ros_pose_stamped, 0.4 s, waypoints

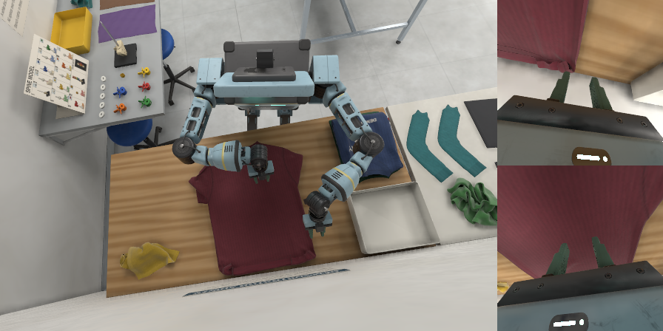R 456 -17 109, 22 3 -98, -21 98 -1, 44. L 697 230 104, 51 10 -85, -20 98 0, 38. Base. Camera 776 35 1270, -32 -10 -94, -5 100 -9
right_pose: {position: {x: 0.4564, y: -0.0166, z: 0.1088}, orientation: {x: -0.107, y: 0.988, z: 0.005, w: 0.111}}
right_gripper: {position: 0.0438}
left_pose: {position: {x: 0.6966, y: 0.2301, z: 0.1040}, orientation: {x: -0.096, y: 0.958, z: 0.025, w: 0.270}}
left_gripper: {position: 0.0381}
base: {forward: 0.0000, left: 0.0000, turn_left: 0.000}

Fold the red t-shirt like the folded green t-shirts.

right_pose: {position: {x: 0.3640, y: 0.1052, z: 0.0680}, orientation: {x: -0.111, y: 0.993, z: 0.000, w: 0.043}}
left_pose: {position: {x: 0.7181, y: 0.2173, z: 0.0669}, orientation: {x: -0.096, y: 0.958, z: 0.025, w: 0.270}}
